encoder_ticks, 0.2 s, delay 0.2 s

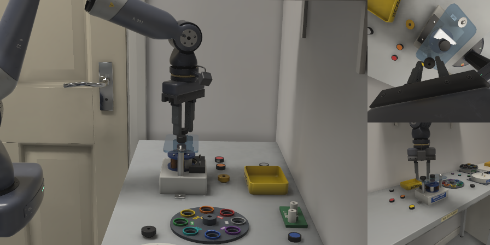R joints -14 34 80 0 67 52, 519 114 974, -1 0 -100, -62 -78 1, 35. Torso joints 483. Camera 499 -1178 1340, 2 96 -26, 100 -1 1
1891,2431,2953,2049,2813,2644,35,483

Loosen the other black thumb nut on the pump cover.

1891,2430,2953,2049,2813,2640,19,483
